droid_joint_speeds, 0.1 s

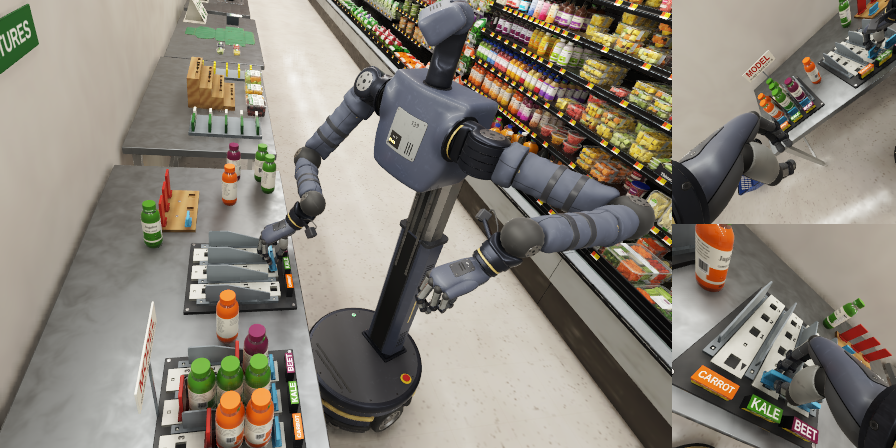R joints 27 19 -62 103 -4 -94 82, 471 -65 68, -1 1 -100, 93 -37 -1, 3, tips 15 37 124, 24 54 125, 6 56 125, -10 42 56, -22 41 51. L joints 91 110 -90 124 98 -55 -14, 368 434 318, -1 0 -100, -91 41 1, 18, tips 15 -30 124, 24 -64 125, 6 -63 125, -10 -41 66, -21 -39 59. Torso joints 874. Base. Camera 944 759 921, -52 -62 -59, -82 54 16

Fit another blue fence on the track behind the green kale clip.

[-0.02, -0.05, 0.00, -0.03, -0.10, -0.07, 0.10, 1.00, 0.000, 0.000, 0.000, 0.000, 0.000, 0.000, 0.000, 0.000, 0.000, 0.000, 0.000, 0.000, 0.000, 0.000, 0.000, 0.00, 0.00, 0.00, -0.01, 0.01, 0.00, -0.01, 0.81, 0.000, 0.000, 0.000, 0.000, 0.000, 0.000, 0.000, 0.000, 0.000, 0.000, 0.000, 0.000, 0.000, 0.000, 0.000, 0.000, 0.000, 0.000, 0.00]
